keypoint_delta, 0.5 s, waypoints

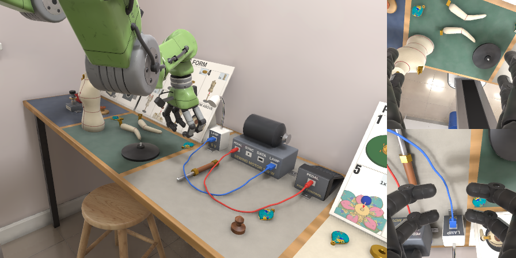R -6 334 778, 10 99 10, -68 0 73, 32, tips 18 -24 131, 18 24 131, -18 24 131, -18 -24 131. L -227 134 995, 0 100 0, 86 0 -51, 126, tips 18 74 147, 18 -74 147, -18 -74 147, -18 74 147. Base. Camera 434, 2 38 92, 100 -6 0

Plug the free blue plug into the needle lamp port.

R497486495479502474472502481t500500500i500500500m500500500r500500500 L499500499501499501501499501 B500500500
